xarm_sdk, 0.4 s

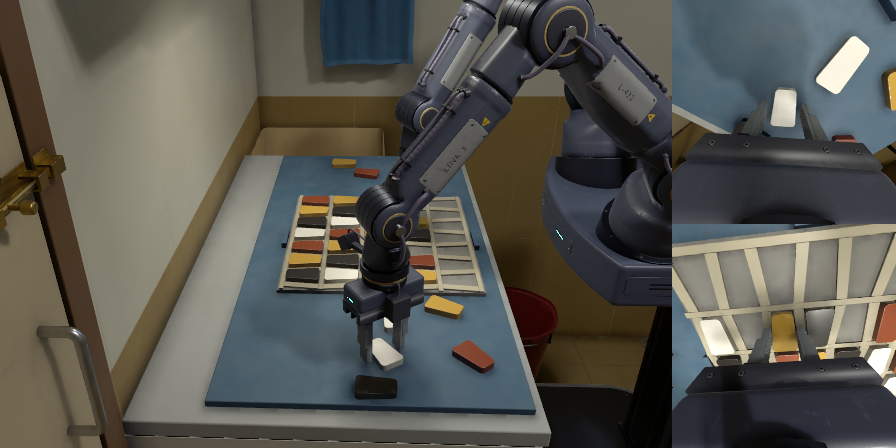R 444 -46 41, 0 0 -100, 0 100 0, 35. L 512 353 32, 0 0 -100, -84 -55 0, 48. Base. Camera 533 1101 650, 5 -88 -48, -100 -5 -2
right.set_servo_cartesian([444.3, -45.8, 40.8, -179.9, 0.0, -179.9])
right.set_gripper_position(268)
left.set_servo_cartesian([511.8, 353.0, 32.4, 179.9, -0.1, -56.9])
left.set_gripper_position(370)
base.move(0.0, 0.0, 0.0)

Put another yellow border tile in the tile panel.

right.set_servo_cartesian([443.3, -45.9, 36.1, -179.8, -0.1, -179.9])
right.set_gripper_position(384)
left.set_servo_cartesian([511.5, 353.1, 28.6, 179.8, -0.1, -56.9])
left.set_gripper_position(61)
